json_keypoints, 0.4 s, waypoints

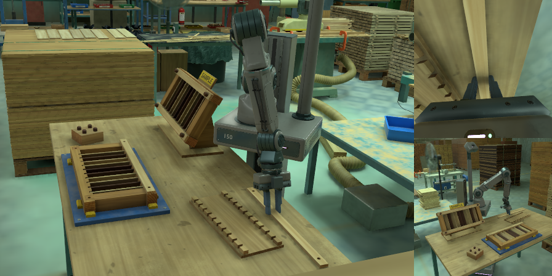R 407 193 15, 19 19 -96, -70 71 0, 25. Base. Camera 1730 534 754, -86 -38 -35, -42 91 4
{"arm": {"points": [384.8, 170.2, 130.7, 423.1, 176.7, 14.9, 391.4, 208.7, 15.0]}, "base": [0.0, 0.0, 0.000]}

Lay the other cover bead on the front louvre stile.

{"arm": {"points": [385.4, 169.3, 145.5, 414.8, 184.7, 29.8, 400.7, 198.9, 29.8]}}
